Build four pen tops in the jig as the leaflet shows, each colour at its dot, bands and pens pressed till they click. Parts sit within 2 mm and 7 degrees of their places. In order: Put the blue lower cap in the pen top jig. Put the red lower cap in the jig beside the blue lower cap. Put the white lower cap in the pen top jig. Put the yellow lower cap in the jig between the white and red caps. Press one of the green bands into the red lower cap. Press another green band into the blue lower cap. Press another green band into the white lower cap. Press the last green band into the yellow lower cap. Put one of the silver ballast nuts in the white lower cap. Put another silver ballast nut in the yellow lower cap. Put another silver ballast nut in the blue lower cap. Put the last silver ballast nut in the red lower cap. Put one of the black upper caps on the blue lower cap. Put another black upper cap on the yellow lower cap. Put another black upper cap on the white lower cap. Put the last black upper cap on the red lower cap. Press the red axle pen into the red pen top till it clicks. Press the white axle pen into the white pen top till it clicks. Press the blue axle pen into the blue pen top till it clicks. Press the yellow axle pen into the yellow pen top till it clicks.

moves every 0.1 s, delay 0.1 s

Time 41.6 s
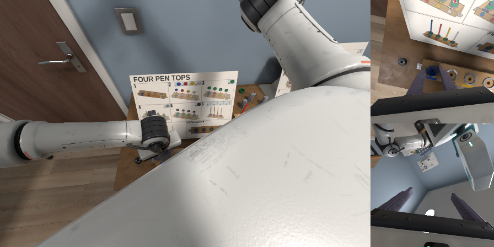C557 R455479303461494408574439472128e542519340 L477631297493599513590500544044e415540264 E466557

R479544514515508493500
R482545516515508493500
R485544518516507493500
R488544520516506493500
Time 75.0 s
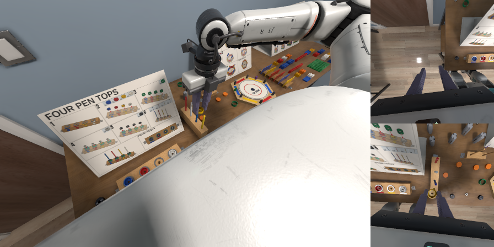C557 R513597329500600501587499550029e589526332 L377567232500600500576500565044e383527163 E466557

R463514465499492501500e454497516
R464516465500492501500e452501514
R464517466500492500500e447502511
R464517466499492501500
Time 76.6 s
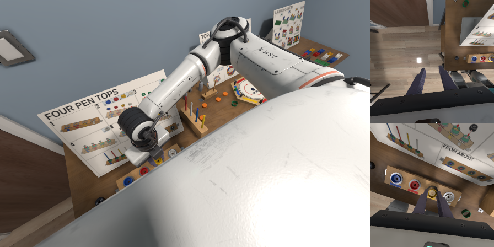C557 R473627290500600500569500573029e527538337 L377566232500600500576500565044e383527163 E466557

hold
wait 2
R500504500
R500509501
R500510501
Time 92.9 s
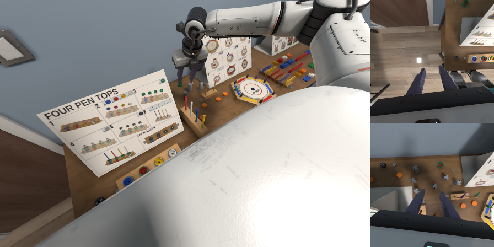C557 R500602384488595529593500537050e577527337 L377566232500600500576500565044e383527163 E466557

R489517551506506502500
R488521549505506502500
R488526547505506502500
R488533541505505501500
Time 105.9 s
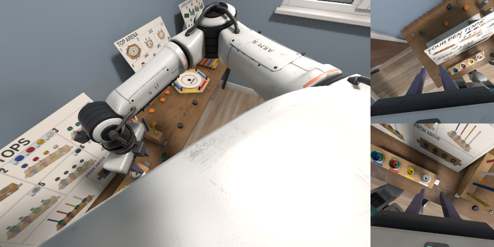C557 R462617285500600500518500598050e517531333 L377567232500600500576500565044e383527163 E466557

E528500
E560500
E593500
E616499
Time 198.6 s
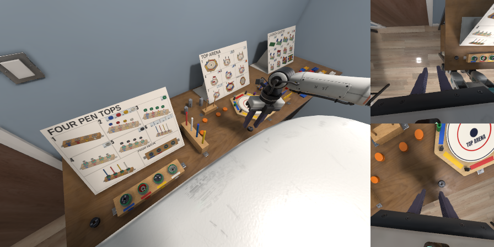C551 R585628352499600499600501500044e625540291 L377569231500600500576500565030e383529162 E466551

R517523511501501499500e497502506
R507519505
R502512502
R500507500
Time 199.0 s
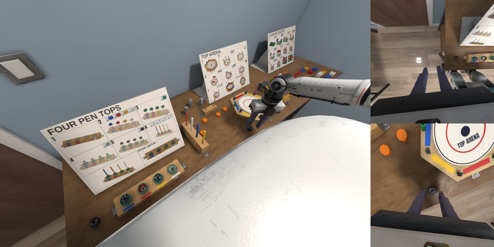C551 R592636356500600499600500499044e623540294 L377569231500600500576500565030e383529161 E466551

R500504500
hold
hold
hold
R499504501
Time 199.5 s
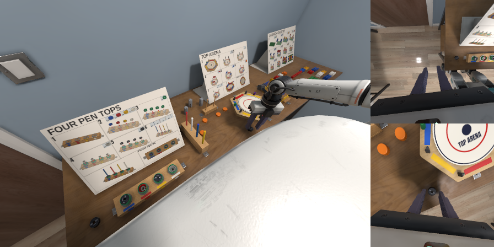C551 R592638356500600500600500499044e623540295 L377569231500600500576500565030e383529161 E466551

R499509502
R500508502
R500504501
R500502500
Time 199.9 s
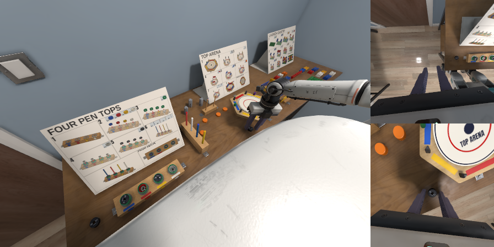C551 R592641357500600500600500499044e622540297 L377569231500600500576500565030e383529161 E466551

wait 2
R500500500500500500460
R500500500500500500460
R500500500500500500460
hold
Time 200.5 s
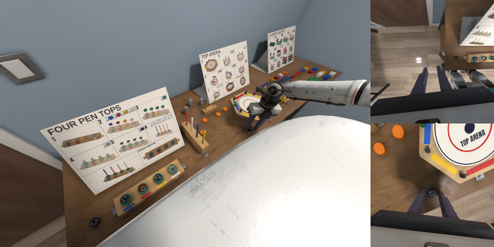C551 R592641357500600500600500499044e622540297 L377569231500600500576500565030e383529161 E466551

R500500500500500500460
R500500500500500500490
R500500500500500500490
R500500500500500500490
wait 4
R500492500
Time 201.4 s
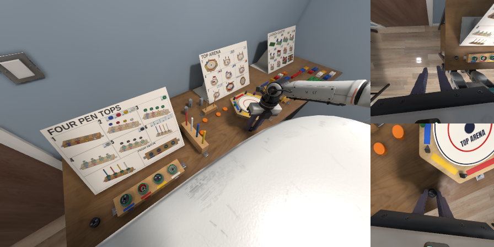C551 R592641357500600500600500499029e622540297 L377569231500600500576500565030e383529161 E466551

R498484499
R491475495500499500500
R481470489500498500500
R470472483500495500500e503504492
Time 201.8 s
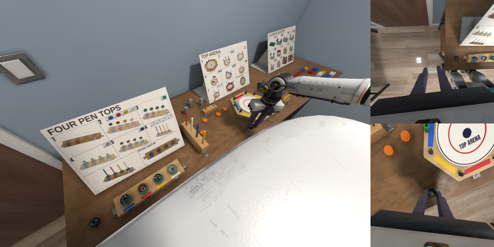C551 R589633355500600500600500500029e623540294 L377569231500600500576500565030e383529161 E466551

R462478479499492500500
R459484476499491500500
R457488475499489501500
R456491474499489501500
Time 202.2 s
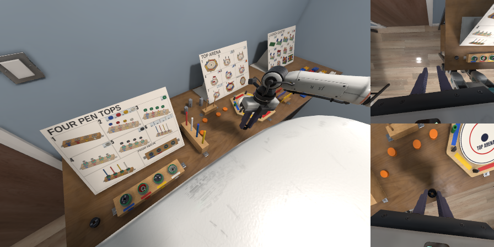C551 R573624346501600500599499511029e624540293 L377569231500600500576500565030e383529161 E466551

R456493474499489501500
R456496474499489500500
R456497474500489500500
R456498473500490501500
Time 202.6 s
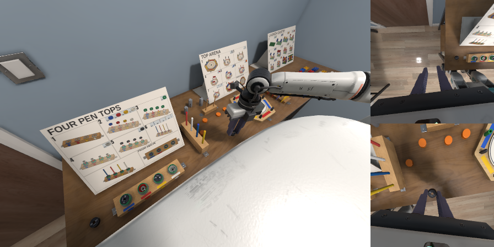C551 R553621335501600500596499528029e620538301 L377569231500600500576500565030e383529162 E466551

R456499472499490501500
R456500473499491501500
R456501474500492501500e463493538 Le500501500
R456500474500493501500e456491538
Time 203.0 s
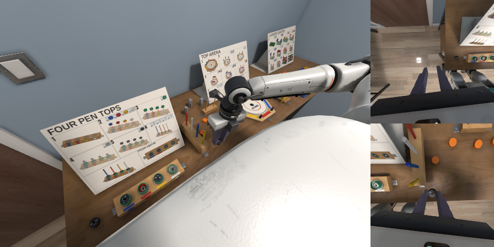C551 R534621323500600500591500541029e609537316 L377569231500600500576500565030e383529161 E466551

R456500475500493500500e451494537
R455500475499493500500e445495534
R455499475499493501500e441496527
R454500476499493501500
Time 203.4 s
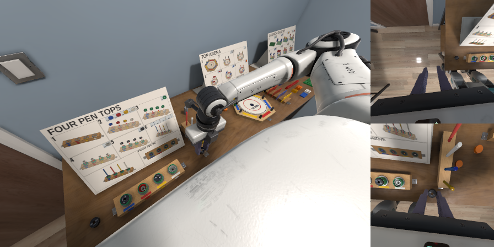C551 R515621312501600500586499551029e587534332 L377569231500600500576500565030e383530162 E466551

R455500477500493501500
R456501478500494501500
R459503480500496501500
R467506484499497501500
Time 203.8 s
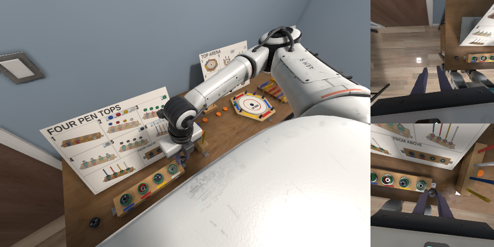C551 R495621302501600500581499559029e559534340 L377568231500600500576500565030e383529162 E466551

R477508489
R489509494
R497508499
R500506501
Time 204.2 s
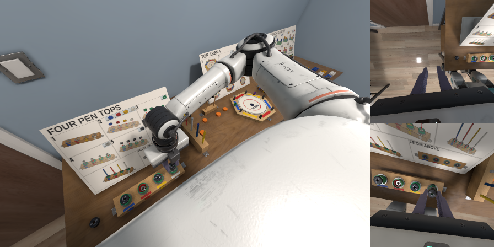C551 R487625298500600500580500560029e546537340 L377568231500600500576500565030e383529162 E466551

R501503500
R500501500
hold
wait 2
R500505500
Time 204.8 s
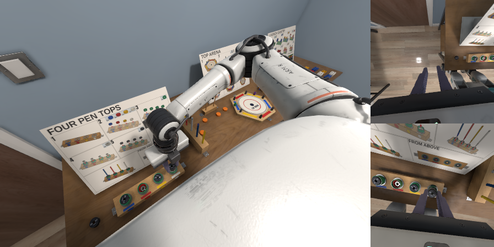C551 R487625298500600500580500560029e546538340 L377568231500600500576500565030e383529162 E466551

R500509501
R500509501
R500507500e498499500
R500505500e498498500
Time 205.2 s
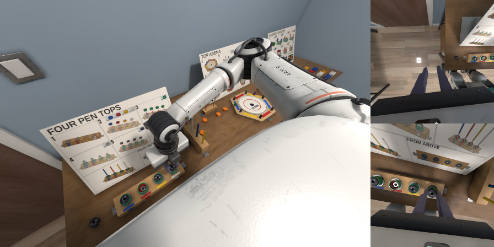C551 R487628298500600500580500560029e546539340 L377568231500600500576500565030e383529162 E466551

R500504500500500500515e500502500
hold
hold
hold
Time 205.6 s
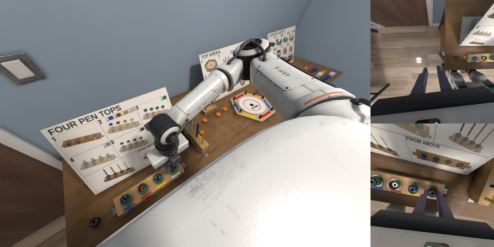C551 R487630298500600500580500560029e545540340 L377569231500600500576500565030e383529162 E466551

hold
hold
hold
hold
R500493500 L505506502500500500514
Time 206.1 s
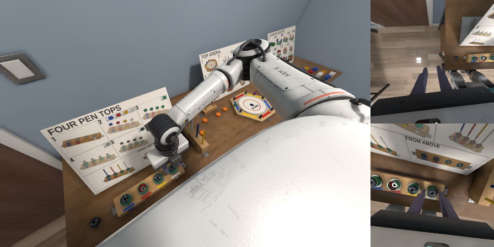C551 R487630298500600500580500560044e545540340 L377569231500600500576500565030e383529162 E466551

R502485501 L511515506
R508477506 L519527510500501500500
R516471513500501499500 L525536514500502500500
R524469520500503499500 L529540516500503500500
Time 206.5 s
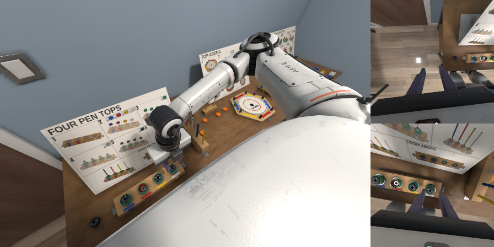C551 R489623300500600500580500560044e548536340 L383578235500600500577500564044e383530162 E466551

R530470524500503500500 L530541516500503500500
R532471525500503500500 L530542516501504500500e495497515
R533472526500504499500 L530542516501504500500
R533472526500504499500 L529542517501503500500
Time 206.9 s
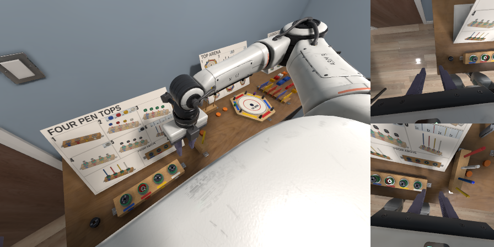C551 R502609310499600500583501556044e569529338 L396596241500600499580501560044e380530167 E466551

R532472526500504499500 L530543517501503499500
R532472526500504499500 L529542516501503499500
R532471526500504499500 L529542516501503500500
R532471526500504499500 L528543516501503500500
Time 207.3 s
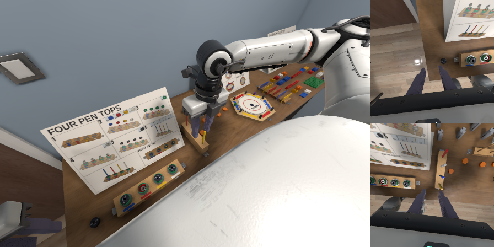C551 R516597322499600500586501551044e589527330 L409615248500600499583500556044e377530181 E466551

R532471527500504499500 L526542515501503500500e498512543
R532471527501504499500e525500481 L520537512e499513536
R532471526501504499500 L513531508e501513524
R532471526500504499500 L506522504
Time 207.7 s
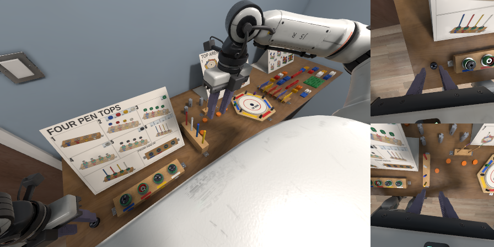C551 R530583333499600500589501546044e603528321 L420632254500600500584500554044e375535199 E466551

R531472525500504499500 L502514501
R528475523500503499500 L500507500
R523480519 L499503500500501500500
R515486514501501499500 L499501500
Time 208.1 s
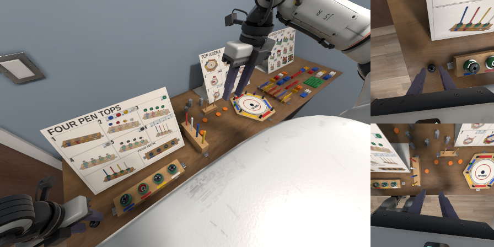C551 R543572343499600499591501542044e609530316 L421638255500600500584500554044e376539203 E466551

R509492508 L500501500500500500500
R505496504 L500500500
hold
hold
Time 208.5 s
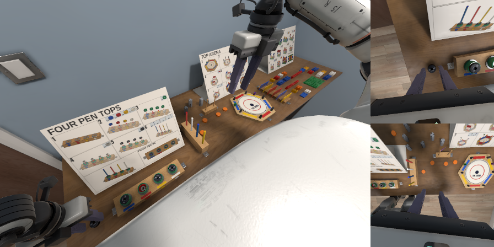C551 R547569346500600500591500541044e610530315 L421638255500600500585500553044e376539203 E466551

hold
hold
L499505500
L499509500
L499508500
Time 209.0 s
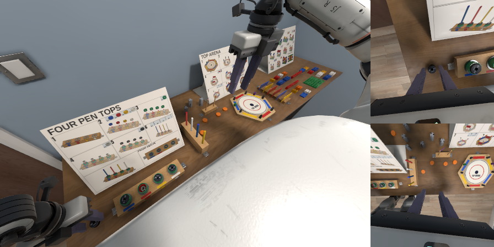C551 R547569346500600500591500541044e609530315 L420639255500600500585500553044e376539203 E466551

L500505500
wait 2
L500500500500500500460
L500500500500500500460
L500500500500500500460
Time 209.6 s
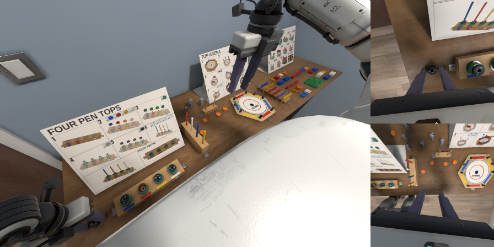C551 R547569346500600500591500541044e609530315 L420641255500600500585500553044e376541204 E466551

hold
L500500500500500500460
hold
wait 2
L500493500
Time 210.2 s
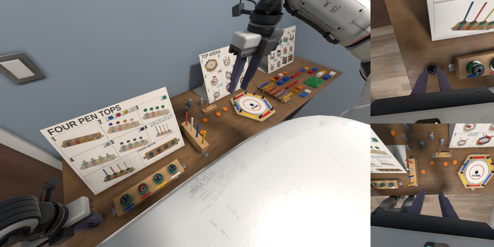C551 R547569346500600500591500541044e609530315 L420641255500600500585500553029e376541204 E466551

L503484501
L513475508
L523471515
L533471520500501500500
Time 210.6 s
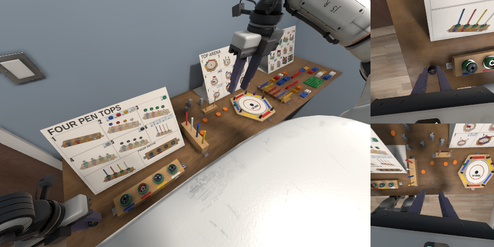C551 R547569346500600500591500541044e609530315 L423635256500600501585500553029e376538205 E466551

L539474523500502500500e511488545
L542479525e516488551
L543484527
L543491529500499499500
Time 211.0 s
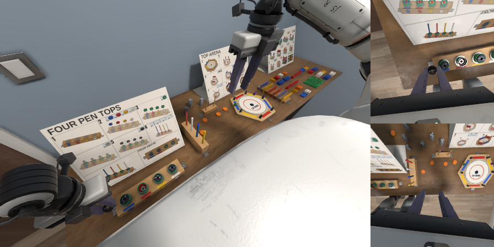C551 R547569346500600500591500541044e609530315 L439624266499600500586501552029e381533224 E466551

L541497529
L534503524
L524509517
L512511509
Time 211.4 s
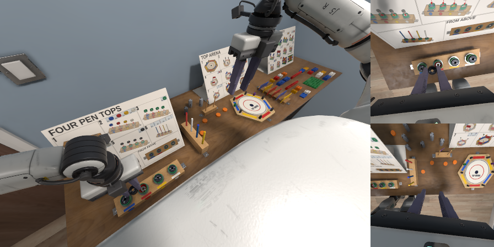C551 R547570346500600500591500541044e609530315 L457623278500600500585501552029e394536246 E466551

L503510503
L500507500
L500503500
L500501500
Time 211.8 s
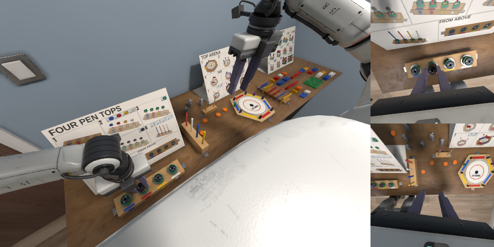C551 R547570346500600500591500541044e610530315 L459627280500600500585500552029e395538247 E466551

hold
hold
L500505500
L500509500
L500509500
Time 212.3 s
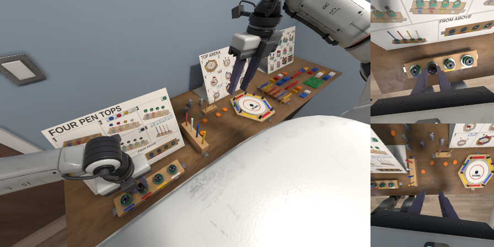C551 R547570346500600500591500541044e610530315 L459628280500600500585500552029e395539247 E466551

L500507500500499500500
L500505501
L500503501500500500515
L500501500
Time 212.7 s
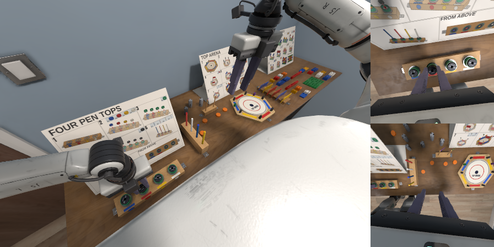C551 R547570346500600500591500541044e610530315 L459631280500600500585500553029e395541247 E466551

hold
hold
hold
hold
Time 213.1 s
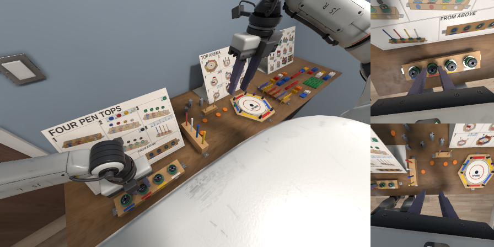C551 R547570346500600500591500541044e610530315 L459631280500600500585500553044e395541247 E466551

hold
hold
R493504501500500500484 L500493500
R485508502 L498486499
R475515504500498500500 L490479494
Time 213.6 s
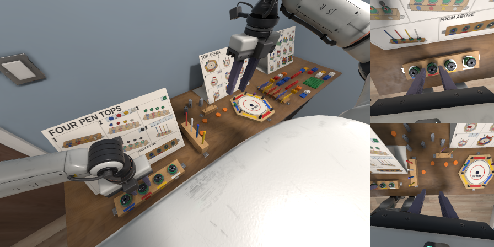C551 R545571347500600500591500541044e609530316 L459629280500600500585500553044e395540247 E466551

R466521506500497500500 L480475489500499500500
R460526507500496500500 L470473484500498500500
R458527507500496500500 L464473479499498500500e474479459
R458527507500496501500 L461474477499497500500e476479453
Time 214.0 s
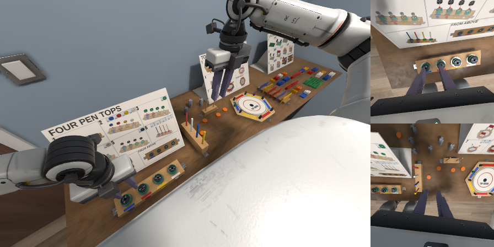C551 R530580349501600500589499545028e601527323 L449618274500600501584500555044e388534238 E466551

R458527508501497501500e467496519 L461475477499497500500
R458526508501497501500 L461475476499497500500
R459525508501497501500 L460475476499497501500
R466525506500498501500 L460475476499497501500
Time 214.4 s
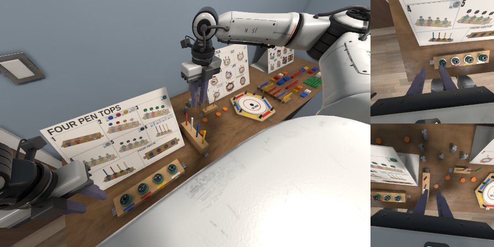C551 R512591353501600500587499550028e586524332 L432606264501600501581499558044e379525216 E466551

R474523505 L461474476499497500500
R486517503501499501500 L461473476500496500500
R495511501 L461473476500496501500
R499506500 L461473476499496501500
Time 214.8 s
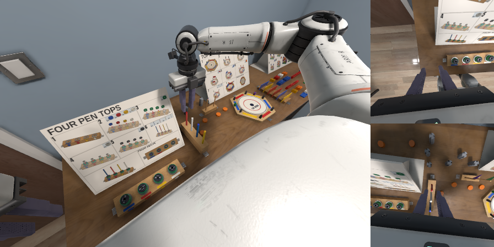C551 R502600354501600500586500551028e575527336 L415594254501600501578499562044e376524191 E466551

R500503500 L461473477498495501500
L461474477499495500500
L460474476499495500500
R500500500 L460474476499495501500
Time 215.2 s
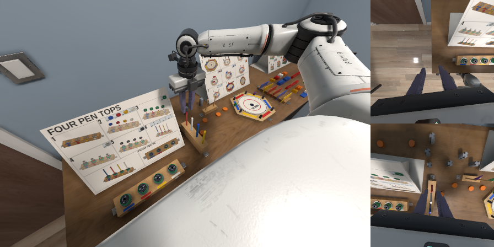C551 R502601354500600500586500552028e575527336 L398582243501600501574499568044e379527173 E466551

L461474477499496501500
L465477480499497501500
L471481483
L479486489
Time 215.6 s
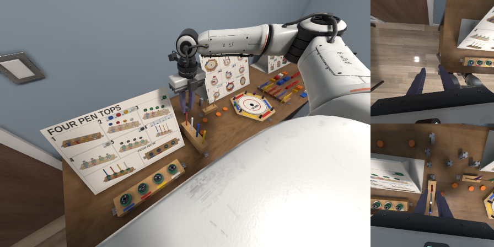C551 R502601354500600500586500552028e575527337 L382572234501600501570499572044e382530163 E466551

L487491494
L494496497
hold
hold
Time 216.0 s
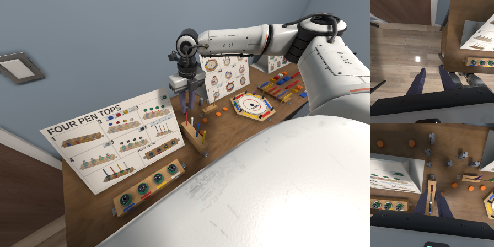C551 R502601354500600500586500552028e575527337 L377569231500600500570500572044e383530162 E466551

hold
R499511500
R499522501
R499527501
R499525500
